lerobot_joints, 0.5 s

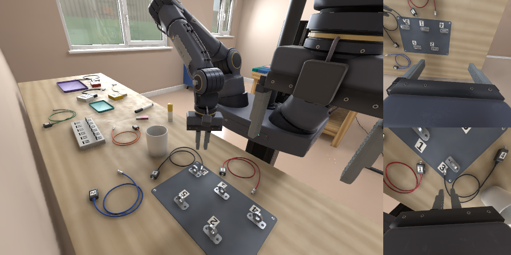R joints 3 54 38 112 -65 56 -149, 383 -28 75, 0 0 -100, 76 -66 1, 16. L joints -4 26 0 78 -21 78 9, 514 249 292, 0 0 -100, 0 100 0, 110. Torso joints 541. Base. Camera 751 281 426, -61 -60 -51, -72 69 5
{"right_j1.pos": 2.6, "right_j2.pos": 54.0, "right_j3.pos": 38.5, "right_j4.pos": 111.9, "right_j5.pos": -65.0, "right_j6.pos": 56.0, "right_j7.pos": -149.3, "right_grip.pos": 15, "left_j1.pos": -4.0, "left_j2.pos": 26.3, "left_j3.pos": 0.2, "left_j4.pos": 77.7, "left_j5.pos": -20.5, "left_j6.pos": 78.3, "left_j7.pos": 8.9, "left_grip.pos": 100, "t1.pos": 541.0, "forward.pos": 0.0, "left.pos": 0.0, "turn_left.pos": 0.0}

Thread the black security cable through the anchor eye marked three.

{"right_j1.pos": 2.3, "right_j2.pos": 54.0, "right_j3.pos": 38.8, "right_j4.pos": 112.8, "right_j5.pos": -65.2, "right_j6.pos": 55.9, "right_j7.pos": -149.8, "right_grip.pos": 14, "left_j1.pos": -4.0, "left_j2.pos": 26.4, "left_j3.pos": 0.2, "left_j4.pos": 77.7, "left_j5.pos": -20.5, "left_j6.pos": 78.2, "left_j7.pos": 8.9, "left_grip.pos": 100, "t1.pos": 541.0, "forward.pos": 0.1, "left.pos": 0.1, "turn_left.pos": 0.0}
